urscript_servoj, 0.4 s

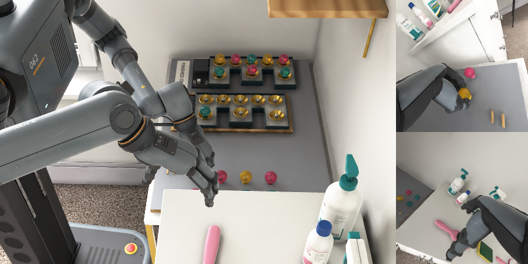R joints 71 111 -58 131 -92 61 -135, 450 -241 1161, -1 -1 -100, 100 1 -1, 96, tips 17 -13 122, 29 106 123, 6 107 125, -18 107 121. L joints 4 38 -49 120 18 -56 15, 423 52 830, 0 0 -100, -71 70 0, 26, tips 17 -26 123, 26 -69 125, 6 -69 124, -13 -40 66. Torso joints 727. Camera 586 -766 1850, -13 68 -72, 99 15 -3
servoj([1.2444, 1.9352, -1.0159, 2.2812, -1.6121, 1.0693, -2.3480]) # right
rq_move(0) # right
set_thumb([0.017, -0.013, 0.122]) # right
set_index([0.029, 0.106, 0.123]) # right
set_middle([0.006, 0.107, 0.125]) # right
set_ring([-0.018, 0.107, 0.121]) # right
servoj([0.0732, 0.6645, -0.8597, 2.0966, 0.3125, -0.9707, 0.2658]) # left
rq_move(185) # left
set_thumb([0.017, -0.026, 0.123]) # left
set_index([0.026, -0.069, 0.125]) # left
set_middle([0.006, -0.069, 0.124]) # left
set_ring([-0.013, -0.040, 0.066]) # left
set_torso([0.727])

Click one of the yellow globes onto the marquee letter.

set_index([0.029, 0.106, 0.124]) # right
servoj([0.0762, 0.6687, -0.8555, 2.1120, 0.3180, -0.9852, 0.2685]) # left
rq_move(233) # left
set_thumb([0.019, -0.047, 0.117]) # left
set_index([0.025, -0.057, 0.121]) # left
set_middle([0.006, -0.058, 0.120]) # left
set_ring([-0.013, -0.041, 0.061]) # left
